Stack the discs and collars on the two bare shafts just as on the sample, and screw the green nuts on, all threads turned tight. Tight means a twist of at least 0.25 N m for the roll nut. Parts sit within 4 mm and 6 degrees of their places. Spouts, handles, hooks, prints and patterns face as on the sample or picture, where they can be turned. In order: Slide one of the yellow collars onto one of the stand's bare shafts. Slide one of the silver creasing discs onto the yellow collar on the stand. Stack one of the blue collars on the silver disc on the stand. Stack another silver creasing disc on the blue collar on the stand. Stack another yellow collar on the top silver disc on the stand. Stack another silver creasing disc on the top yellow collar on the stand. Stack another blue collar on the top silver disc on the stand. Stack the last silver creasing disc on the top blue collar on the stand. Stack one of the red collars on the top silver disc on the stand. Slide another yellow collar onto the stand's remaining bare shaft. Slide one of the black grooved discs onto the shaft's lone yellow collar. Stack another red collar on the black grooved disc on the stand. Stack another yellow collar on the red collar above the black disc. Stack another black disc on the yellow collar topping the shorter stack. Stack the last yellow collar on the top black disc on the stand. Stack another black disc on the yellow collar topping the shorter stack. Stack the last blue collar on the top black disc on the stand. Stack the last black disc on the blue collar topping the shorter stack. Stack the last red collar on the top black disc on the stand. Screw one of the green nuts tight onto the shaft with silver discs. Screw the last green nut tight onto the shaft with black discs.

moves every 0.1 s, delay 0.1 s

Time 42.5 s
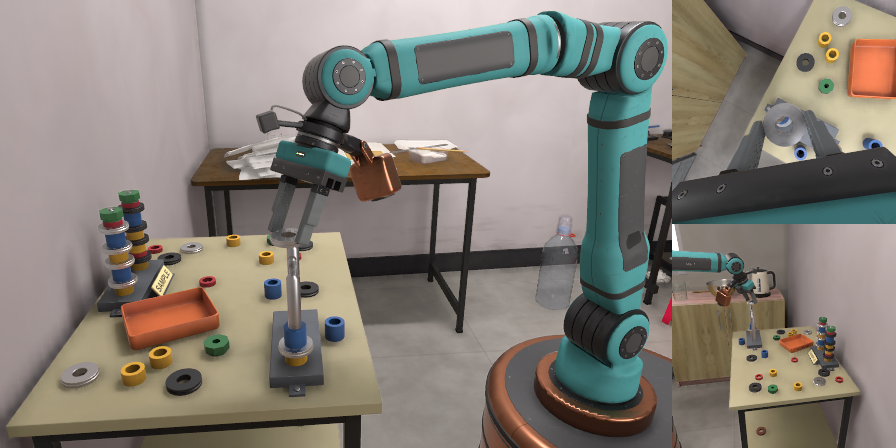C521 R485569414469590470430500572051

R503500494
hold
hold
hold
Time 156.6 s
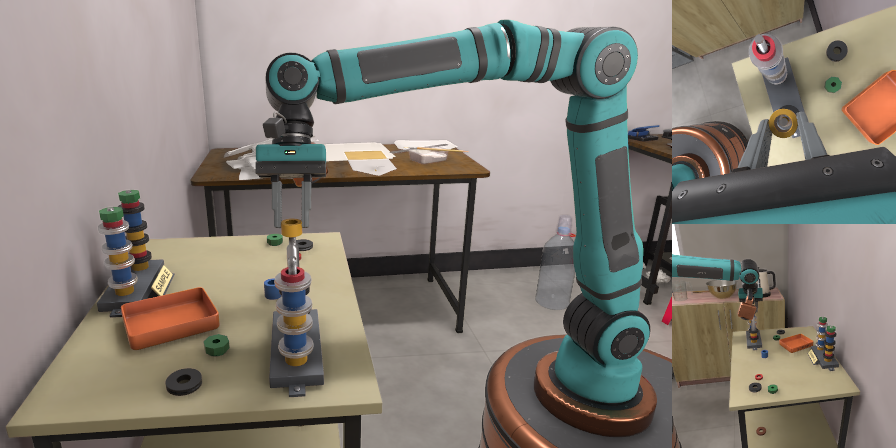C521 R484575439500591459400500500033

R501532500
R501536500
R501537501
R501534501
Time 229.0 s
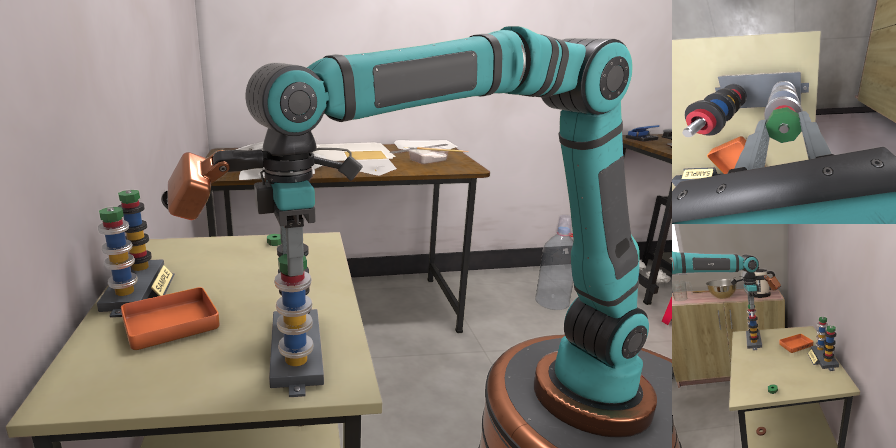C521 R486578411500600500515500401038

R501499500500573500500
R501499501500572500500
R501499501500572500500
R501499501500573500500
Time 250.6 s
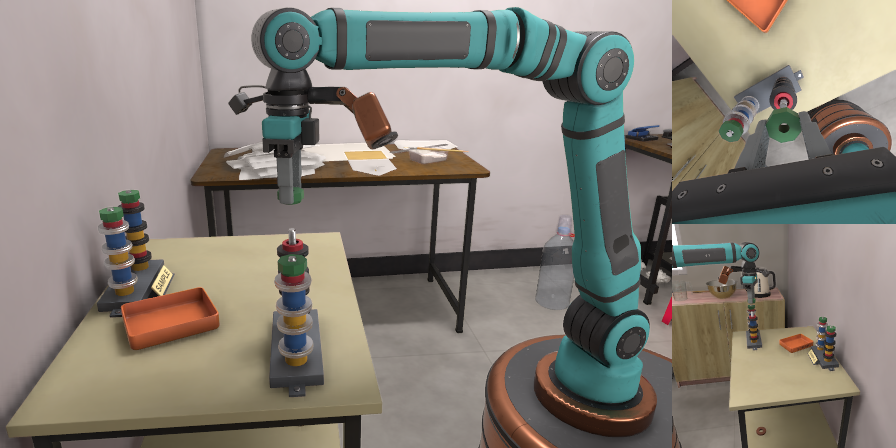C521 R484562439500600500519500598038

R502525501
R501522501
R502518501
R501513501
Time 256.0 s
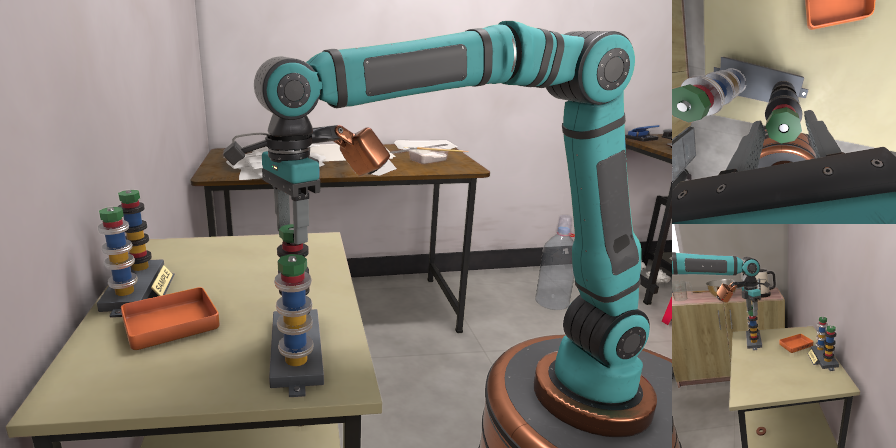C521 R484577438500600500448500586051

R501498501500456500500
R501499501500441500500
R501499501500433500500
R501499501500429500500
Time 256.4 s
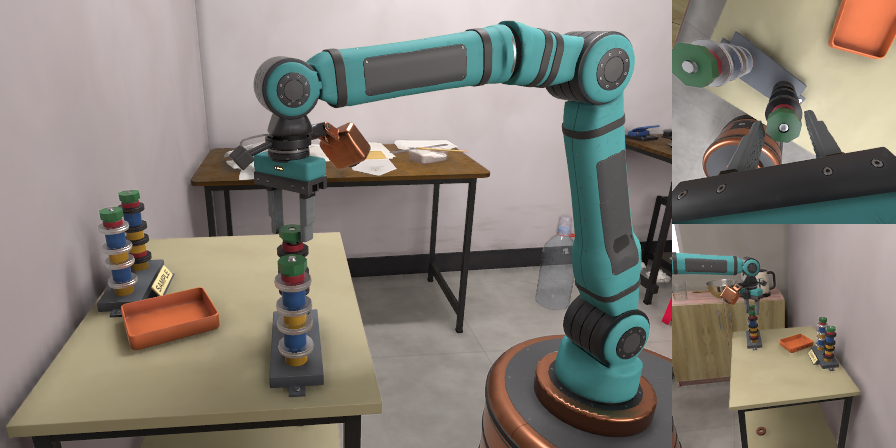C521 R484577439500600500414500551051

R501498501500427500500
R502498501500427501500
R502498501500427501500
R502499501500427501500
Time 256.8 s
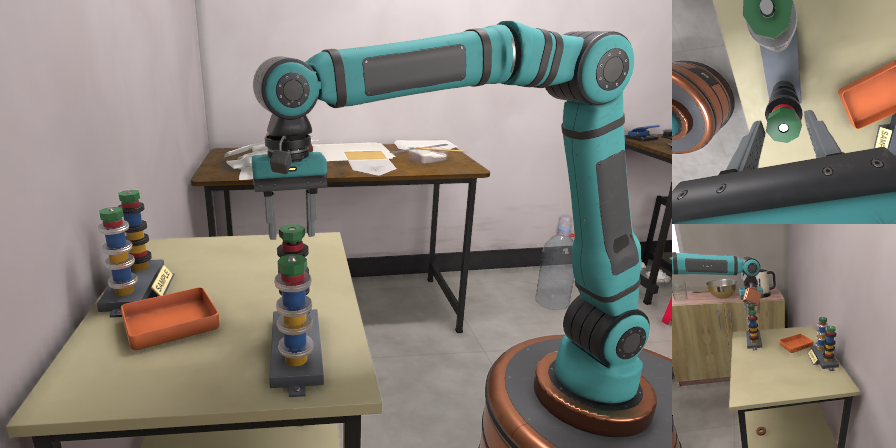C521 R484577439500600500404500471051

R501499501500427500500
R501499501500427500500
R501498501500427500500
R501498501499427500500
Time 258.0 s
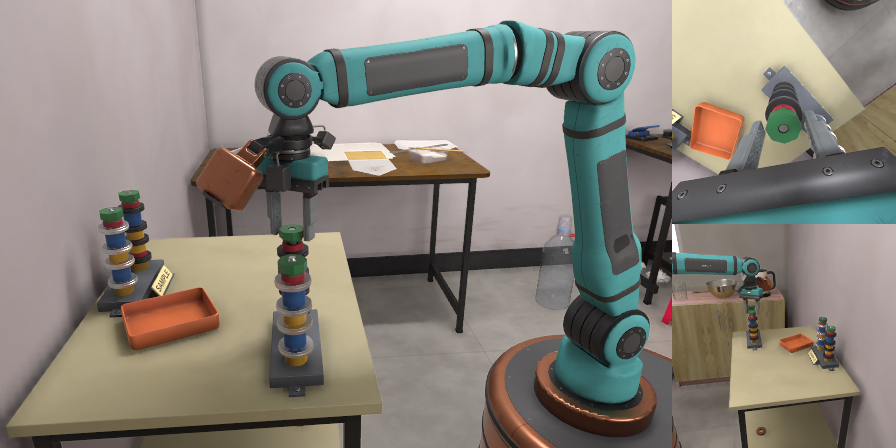C521 R484577438500600501594501465051

R501499501500427500500
R501499501500427500500
R501498501500427500500
R500499501500427499500
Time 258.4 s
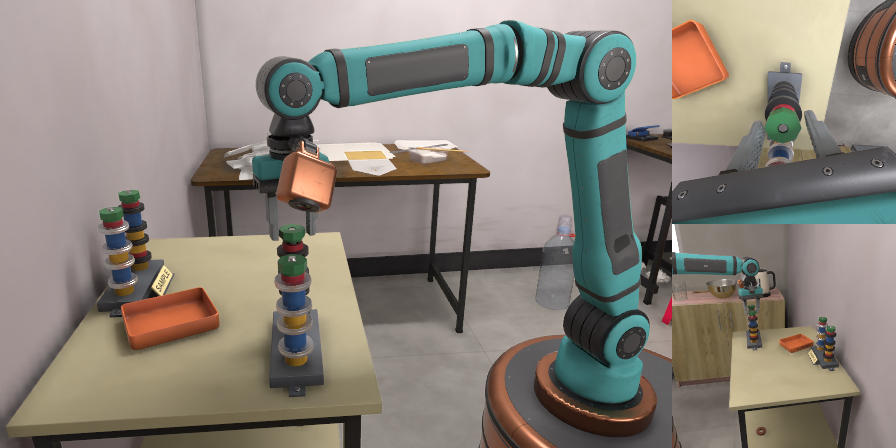C521 R484577439499600500589501545051

R501498501500434499500
R501499501500445500500
R501498501500461500500
R501498501500478500500
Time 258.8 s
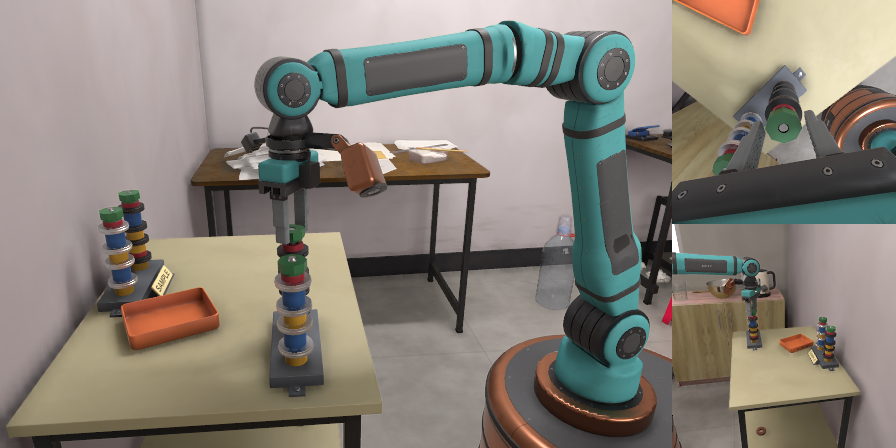C521 R484577439500600499537501593051

hold
hold
hold
hold
R501499501500500500477
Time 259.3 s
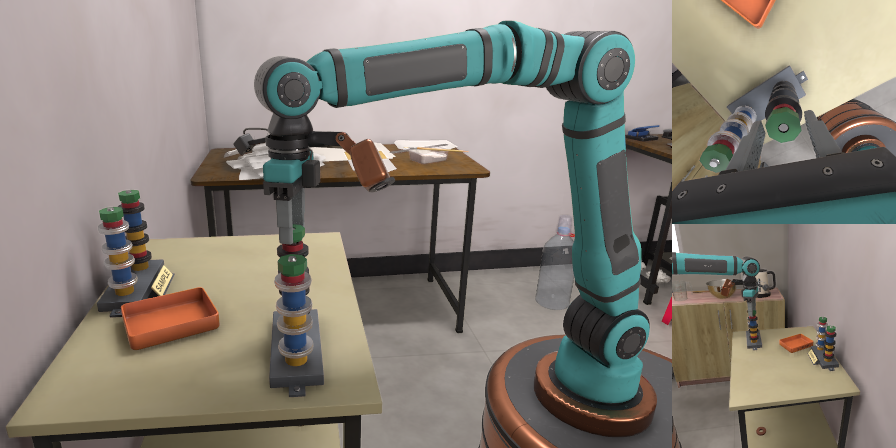C521 R484577439500600500524500597051

hold
hold
hold
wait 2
R501499501500517500500
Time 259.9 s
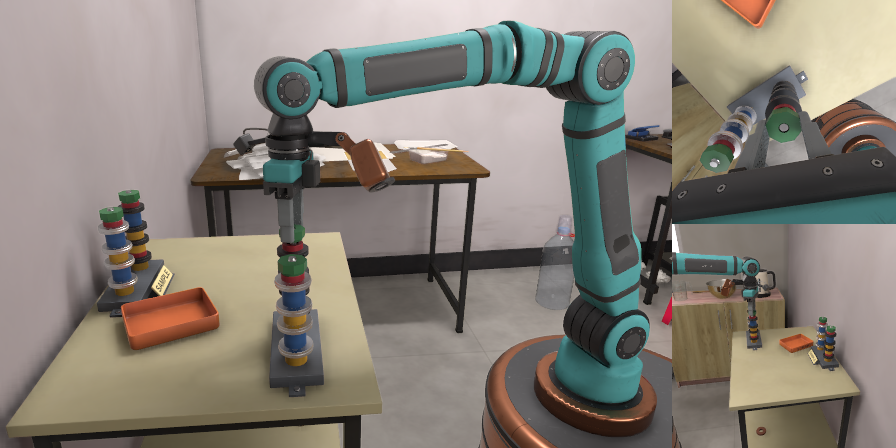C521 R484577438500600500524500597038

R501499501500536500500
R501499501500555500500
R501499501500565500500
R501499501500570500500
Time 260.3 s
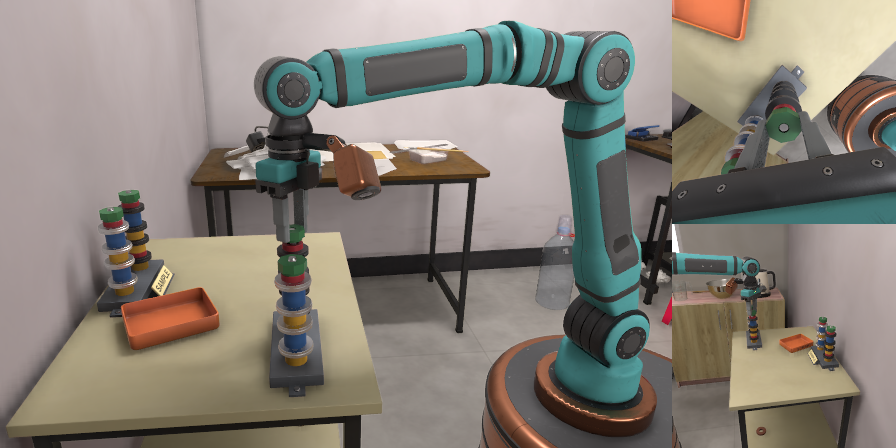C521 R484577438500600500560500580038

R501499501500572500500
R501499501500572500500
R501499502500573500500
R501499502500573500500
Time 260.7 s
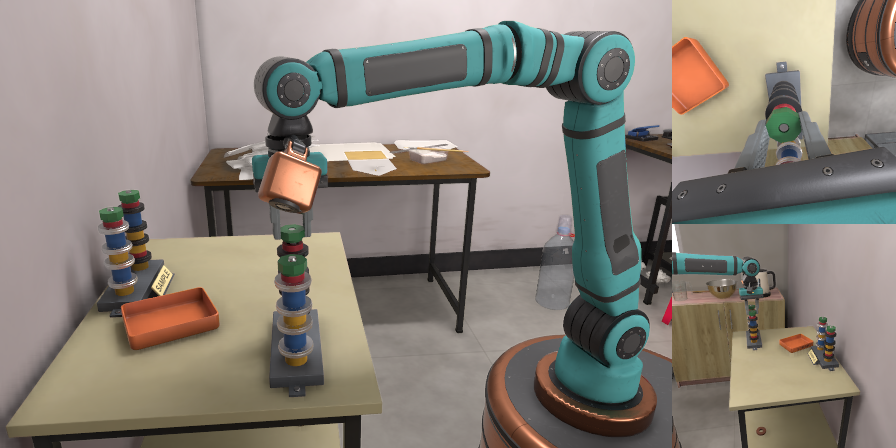C521 R484577438500600500599500511038

R501499502500573500500
R502499502500573500500
R502499501500573500500
R502499501500573500500
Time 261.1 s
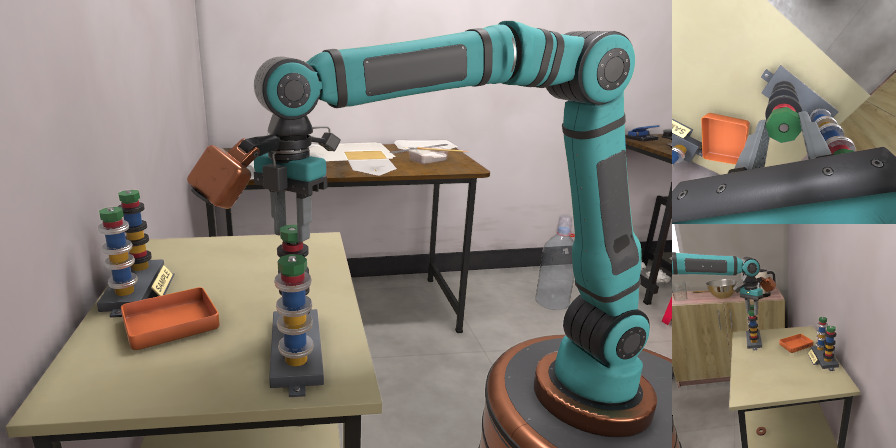C521 R484577438500600500575500434038

R502499501500573500500
R502499501500573500500
R502499501500573500500
R502499501500573500500
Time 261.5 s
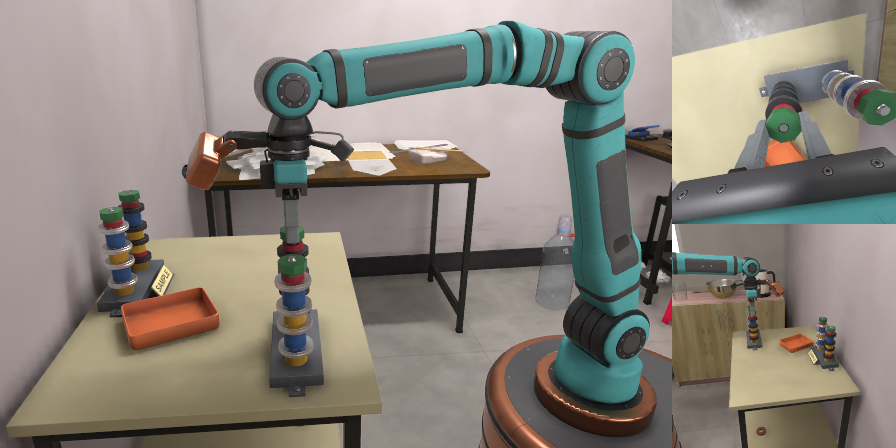C521 R484577438500600500502500400038

R502499501500573500500
R502499501500573500500
R502499501500573500500
R502499501500573500500
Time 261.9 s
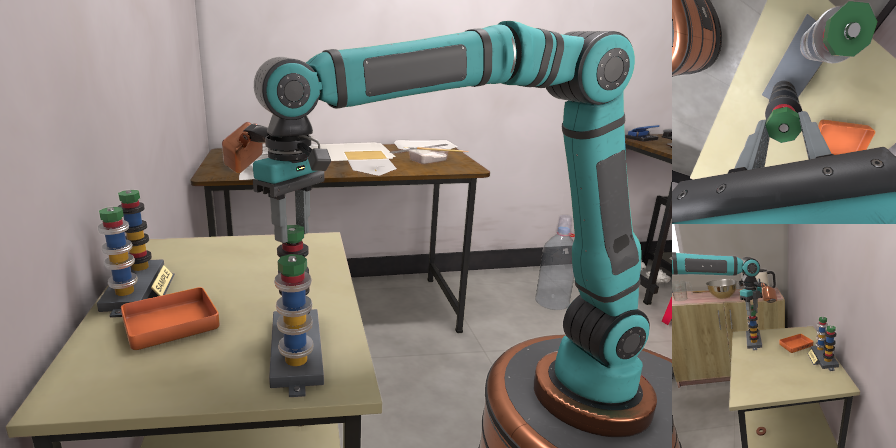C521 R484578439500600500427500431038

R501499501500573500500
R501499501500573500500
R501499501500573500500
R501499501500573500500
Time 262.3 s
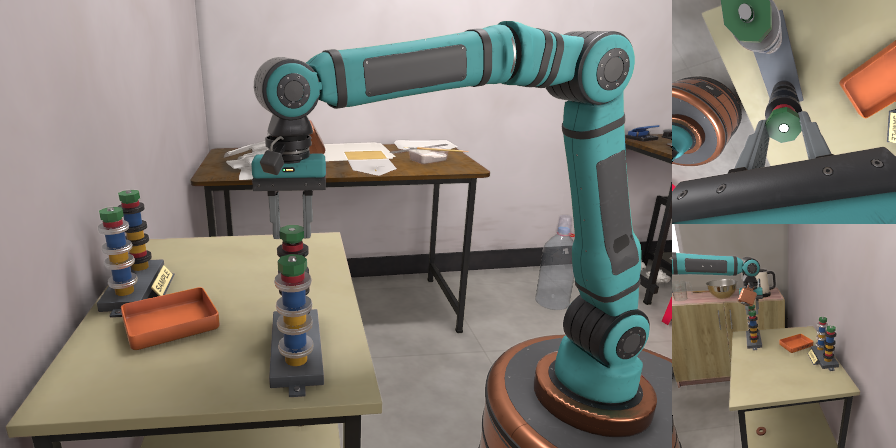C521 R484578439500600500400500508038

R501499501500571500500
R501499501500561500500
R501499501500548500500
R501499501500530500500
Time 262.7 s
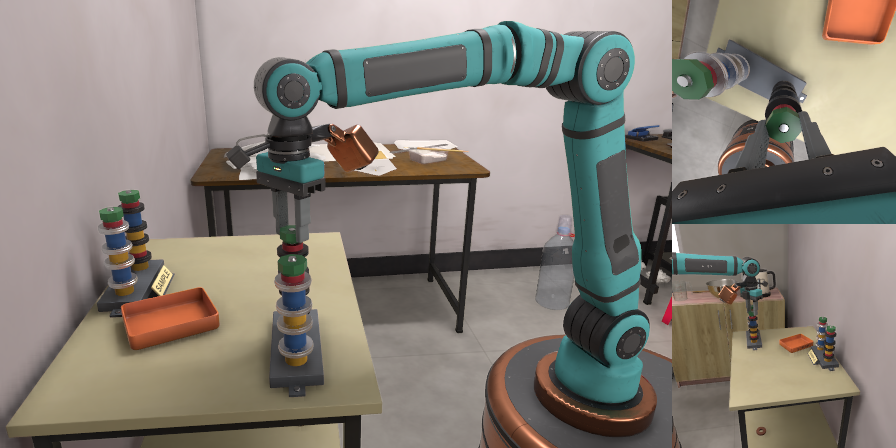C521 R484578439500600500433500574038

hold
hold
hold
hold
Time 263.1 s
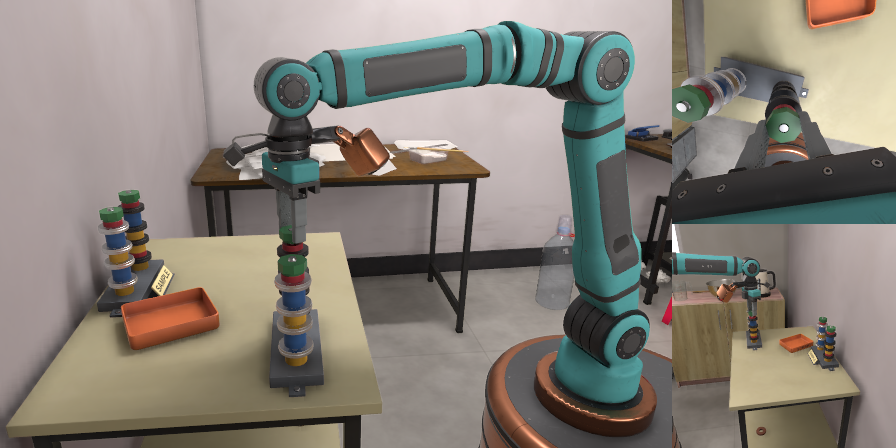C521 R484578438500600500449500586038

hold
R501499501500500500513
hold
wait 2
R501498501500491501500
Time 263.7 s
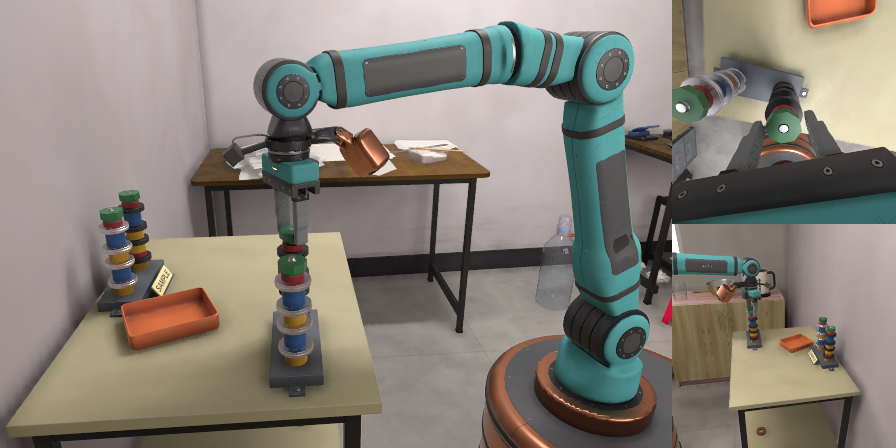C521 R484578439500600500449500586051

R501498501500475501500
R501498501500456500500
R501498501500441500500
R501499501500433500500
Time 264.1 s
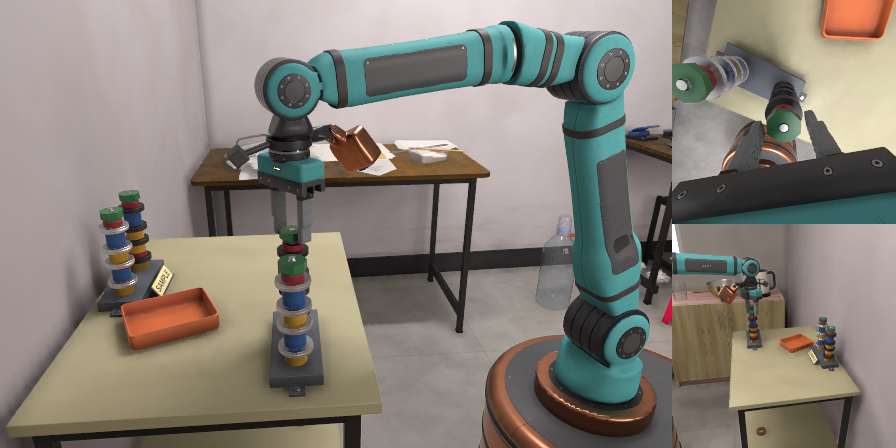C521 R484578439500600500425500566051

R501499501500429500500
R501499501500427500500
R501498501500427501500
R501498501500427501500
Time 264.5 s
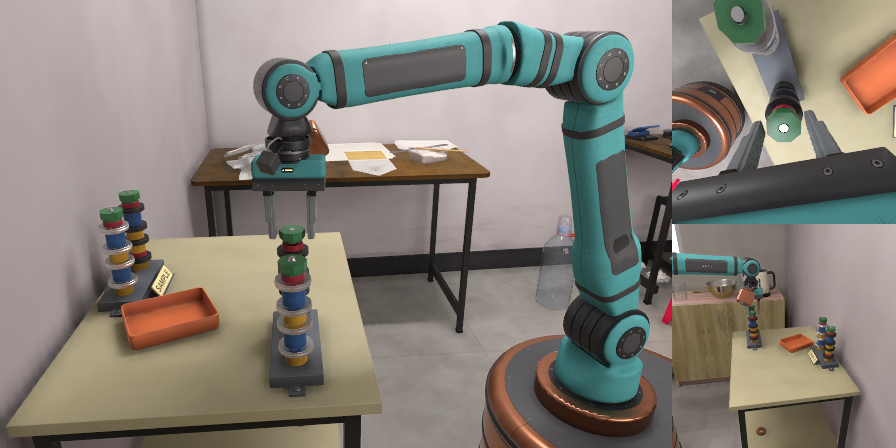C521 R484578439501600500400501492051

R502498501500427501500
R501499501500427500500
R501499501500427500500
R501499501500427500500
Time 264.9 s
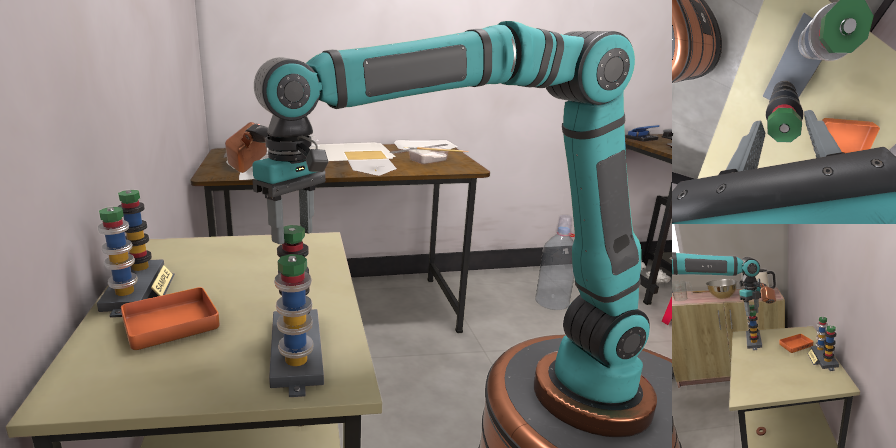C521 R484578439500600500439500421051

R501498501499427501500
R501498501499428501500
R501498501499428500500
R501498501500427500500
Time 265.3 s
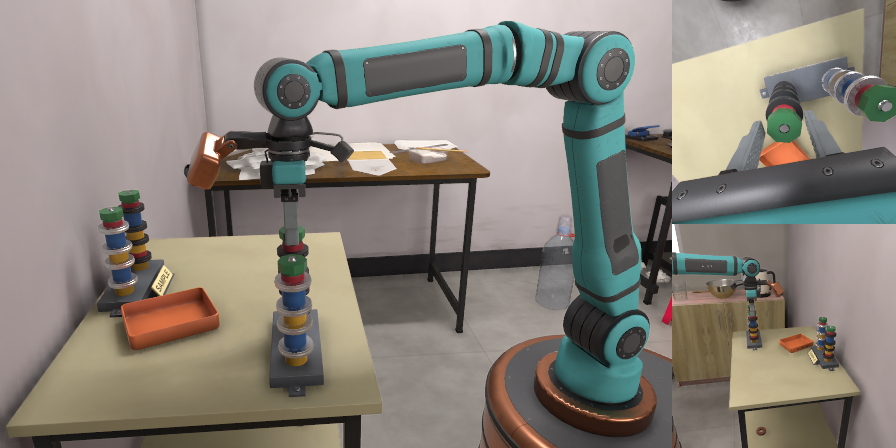C521 R484578439500600500517500401051

R501499501500427500500
R501499501500427500500
R501499501499427500500
R501498501499427500500
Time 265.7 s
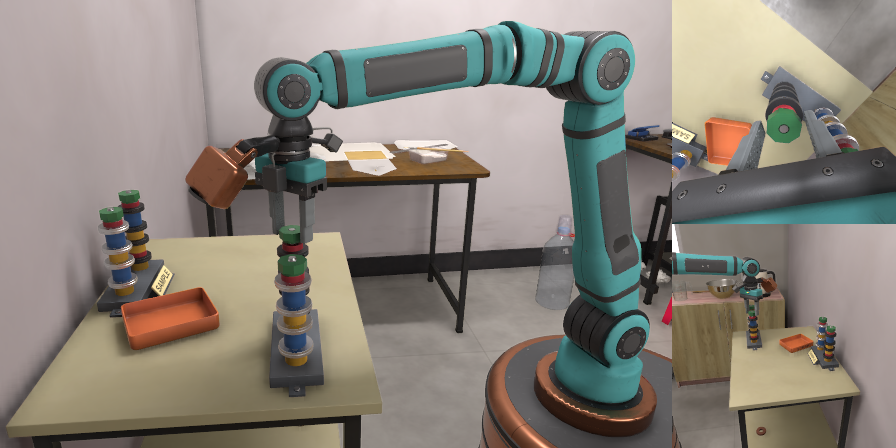C521 R484578439500600501584500446051

R501498501500427500500
R501498501500428500500
R501499501500428500500
R501499501500427499500
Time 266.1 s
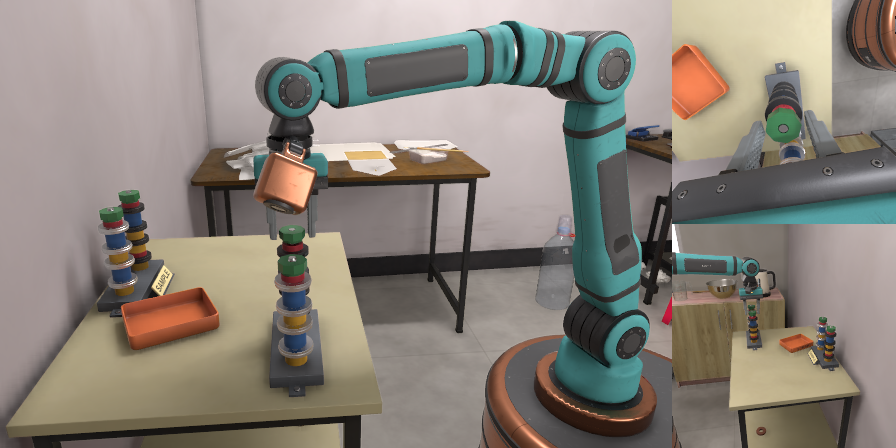C521 R484578439499600500597501525051

R501499501500427499500
R501499501500433500500
R501499501500445500500
R501498501500461500500
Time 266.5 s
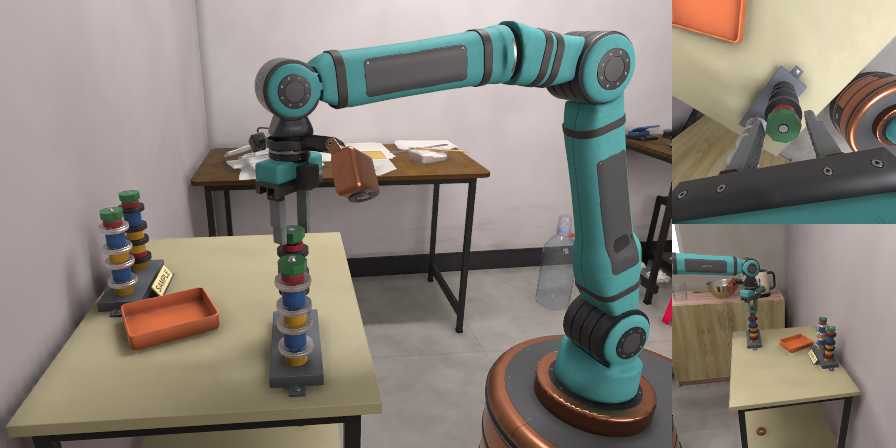C521 R484578439500600500549500587051

R501498501500478500500
hold
hold
hold
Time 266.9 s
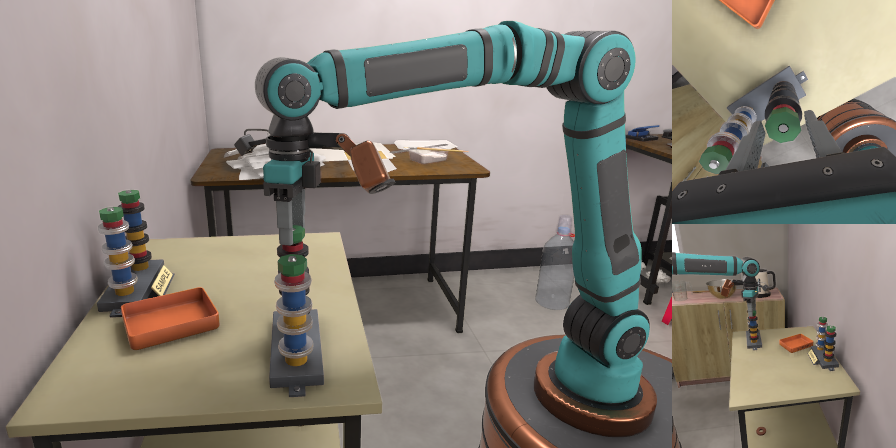C521 R484578439500600500525501597051

hold
R501499501500500500477
hold
hold
hold
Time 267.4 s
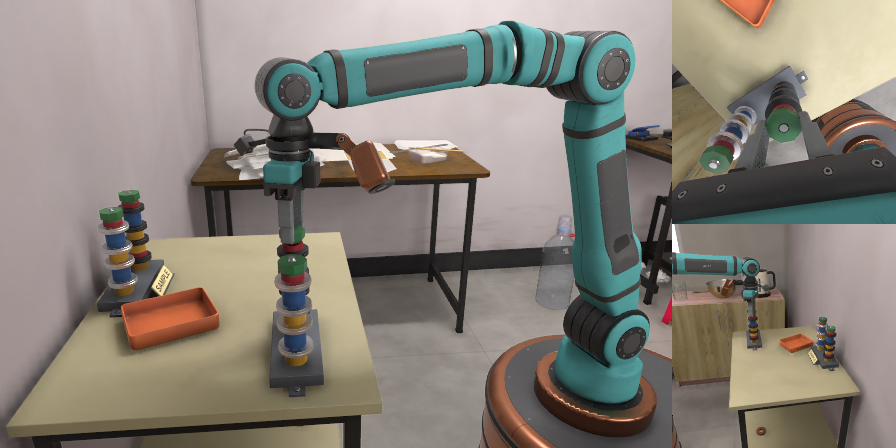C521 R484578438500600500524500597038

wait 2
R501499501500518500500
R501499501500536500500
R501499501500555500500
R501499501500564500500
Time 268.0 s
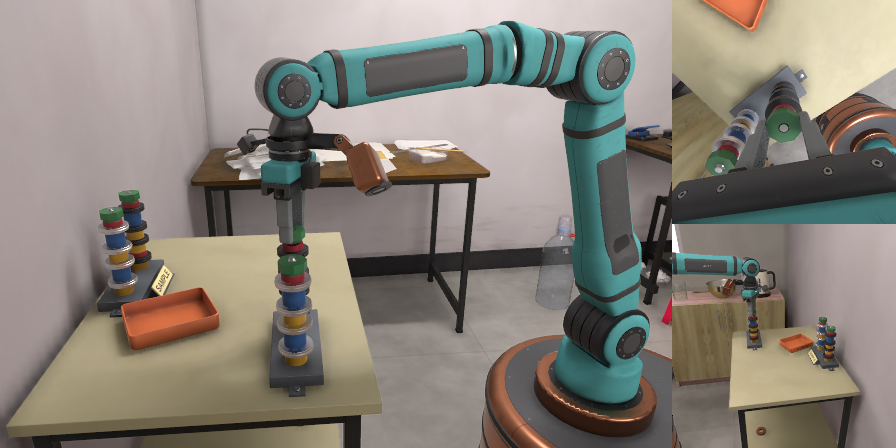C521 R484578438500600500539500592038

R501499501500570500500
R501499502500572500500
R501499502500573500500
R501499502500573500500
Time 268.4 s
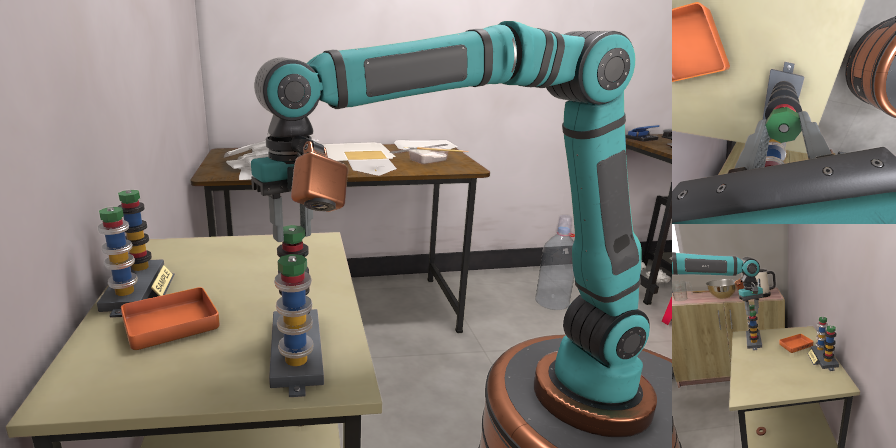C521 R484578438500600500592500540038

R501499502500573500500
R501499502500573500500
R502499502500573500500
R502499502500573500500
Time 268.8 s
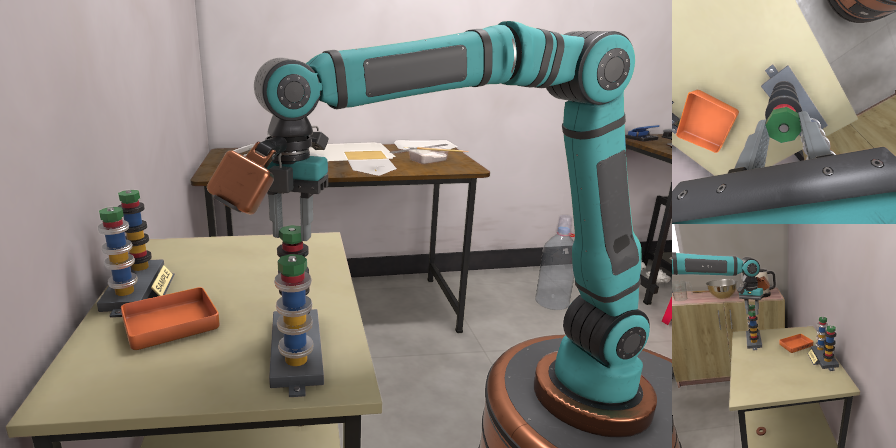C521 R484578438500600500591500459038

R502499501500573500500
R502499501500573500500
R502499501500573500500
R502499501500573500500
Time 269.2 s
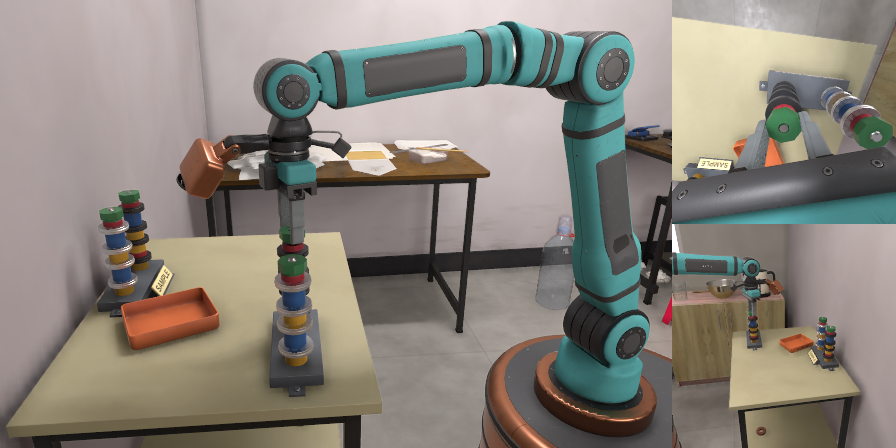C521 R484578438500600500532500405038

R502499501500573500500
R502499501500573500500
R502499501500573500500
R502499501500573500500
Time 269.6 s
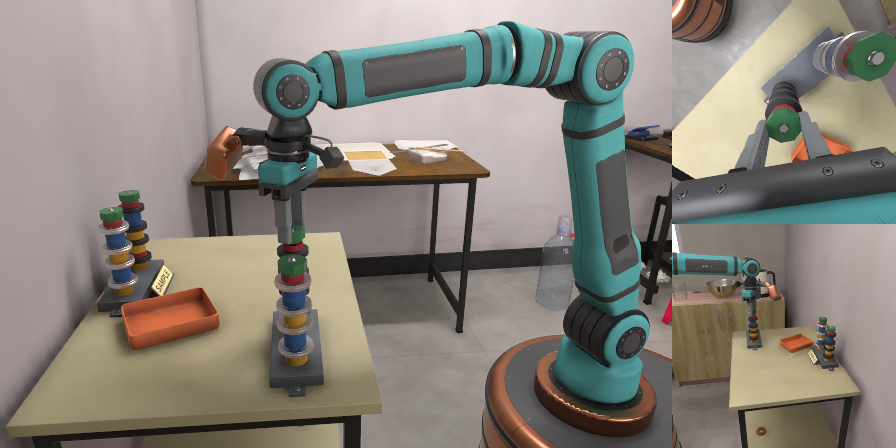C521 R484578439500600500451500413038

R502499501500573500500
R502499501500573500500
R502499501500573500500
R501499501500573500500
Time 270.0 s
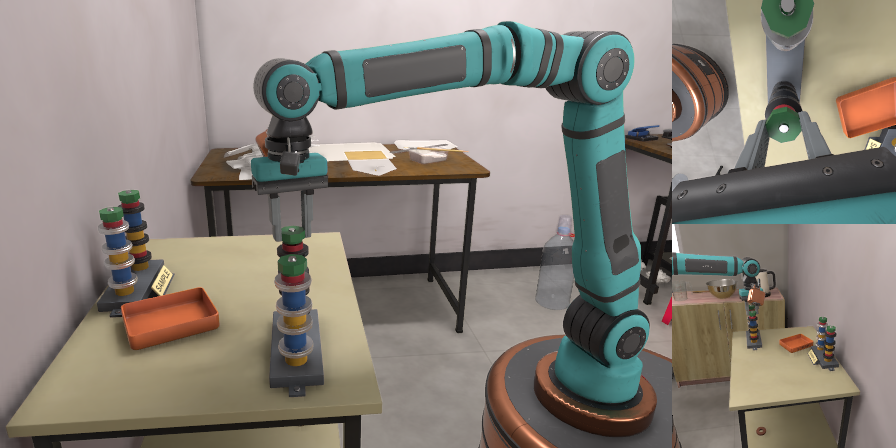C521 R484578439500600500403500477038

R501499501500573500500
R501499501500571500500
R501499501500561500500
R501499501500548500500
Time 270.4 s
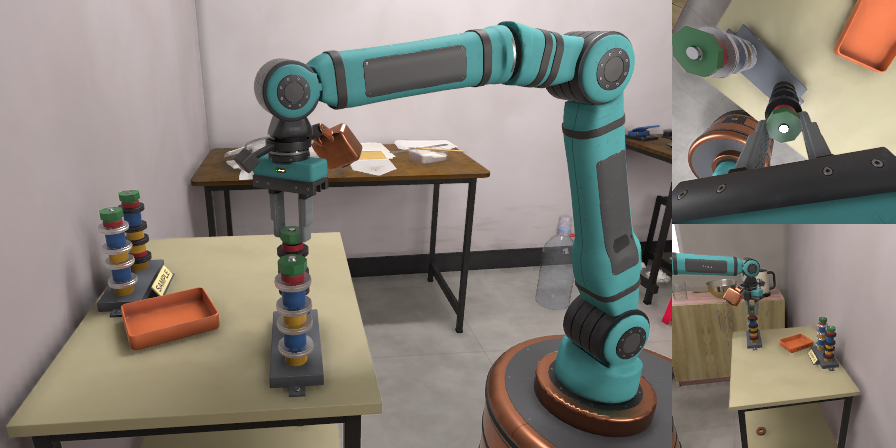C521 R484578439500600500417500556038

R501499501500530500500
hold
hold
hold
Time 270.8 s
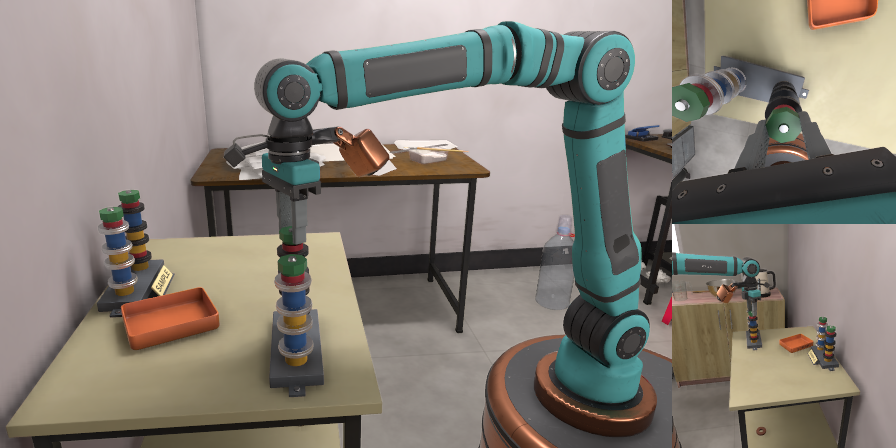C521 R484578439500600500448500586038

hold
hold
R501499501500500500513
hold
hold
